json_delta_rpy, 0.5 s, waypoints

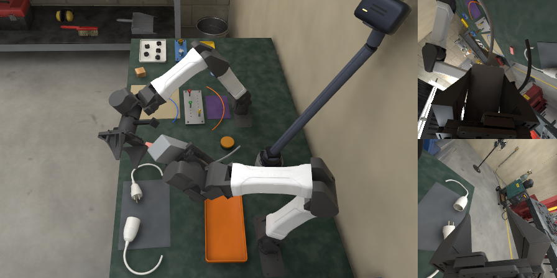R 493 88 207, 25 92 -29, 56 11 82, 75. L 288 101 207, 14 -91 -39, 70 37 -61, 62. Camera 345 660 1037, -10 -61 -79, -99 9 6

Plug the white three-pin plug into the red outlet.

{"right": {"position": {"x": 12.5, "y": 7.8, "z": -25.1}, "rotation": {"roll": -11.6, "pitch": 12.9, "yaw": -5.8}}, "left": {"position": {"x": -15.2, "y": 10.2, "z": -13.0}, "rotation": {"roll": 6.2, "pitch": -7.6, "yaw": -10.1}, "grip": 0.69}}
